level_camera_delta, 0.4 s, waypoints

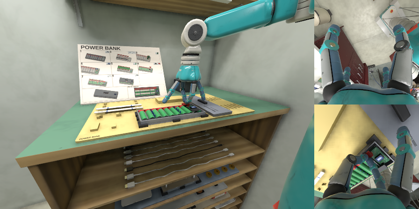R 110 131 396, -1 100 1, 28 1 -96, 0, tips 0 -5 122, 79 0 121, 0 8 123, -87 0 116. L -421 -255 -53, 0 100 0, 75 0 66, 126, tips 0 73 123, 73 0 123, 0 -73 123, -73 0 123. Base. Head -41 21. Camera 177, 0 35 94, 100 0 0

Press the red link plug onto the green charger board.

R500512500t500504497i500500500m500492495r500500500 B500500500 E500500
